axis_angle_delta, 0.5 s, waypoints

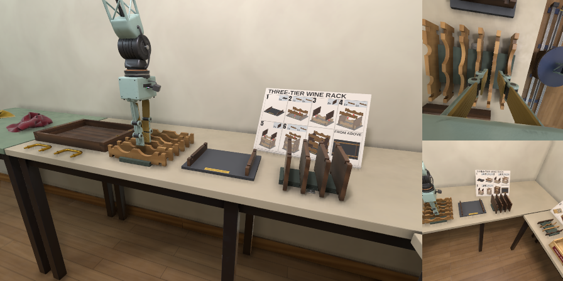R 788 13 84, 0 0 -100, -100 -2 0, 32. Base. Camera 80 -531 377, 89 32 -33, 34 -94 1

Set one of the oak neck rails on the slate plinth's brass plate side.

position: -0.1 0.0 -3.7; rotation: 0.01 -1.00 0.09 0.1
base: 0.0 0.0 0.0
